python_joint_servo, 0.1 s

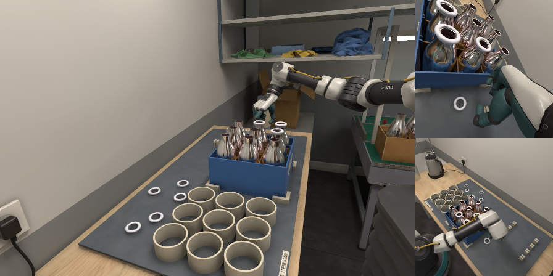R joints 28 72 61 97 -92 -65, 387 -630 1059, 1 2 -100, 74 68 2, 31, tips 16 15 108, 16 79 109, 6 43 74, -10 40 66, -21 39 60. Torso joints 405. Base. Camera 408 422 1409, 20 -91 -36, -98 -20 -5
arm.servo_j([0.491, 1.257, 1.068, 1.690, -1.601, -1.138])
arm.gripper.move(0.031)
arm.move_thumb(0.016, 0.015, 0.108)
arm.move_index(0.016, 0.079, 0.109)
arm.move_middle(0.006, 0.043, 0.074)
arm.move_ring(-0.010, 0.040, 0.066)
arm.move_little(-0.021, 0.039, 0.060)
torso.move(0.405)
base.move(0.000, 0.000, 0.000)

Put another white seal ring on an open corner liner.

arm.servo_j([0.388, 1.209, 1.033, 1.680, -1.485, -1.209])
arm.gripper.move(0.032)
arm.move_thumb(0.016, 0.014, 0.108)
